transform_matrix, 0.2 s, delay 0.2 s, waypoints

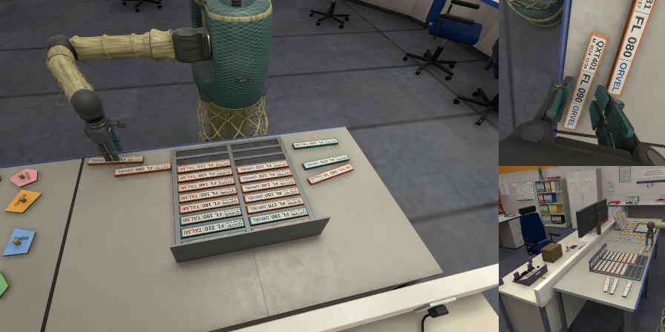R 456 -575 56, 0 1 -100, 99 -14 0, 41. Base. Camera 1237 -272 817, -61 20 -77, 25 97 5
matrix: 0.143 0.990 0.000 0.456 0.990 -0.143 0.005 -0.575 0.005 -0.001 -1.000 0.056; gripper: 0.041
base: 0.000 0.000 0.000

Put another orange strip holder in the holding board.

matrix: 0.143 0.990 0.002 0.456 0.990 -0.143 0.002 -0.578 0.002 0.002 -1.000 0.053
base: -0.001 0.000 -0.001
